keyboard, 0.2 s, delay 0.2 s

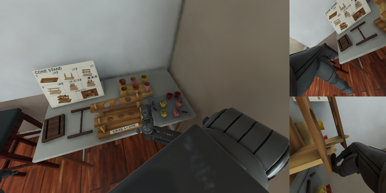R 19 642 409, 29 67 68, -41 -55 72, 0, tips 15 30 104, 15 48 106, 5 38 53, -8 36 47, -19 35 43. L -471 513 -5, 0 100 0, 57 0 -82, 81, tips 13 10 103, 18 -89 104, 3 -89 105, -11 -90 102, -24 -88 86. Base. Head -34 52. Camera 775, 0 78 62, 100 0 0

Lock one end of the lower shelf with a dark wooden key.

R> a1 k1 q3 l5 x1
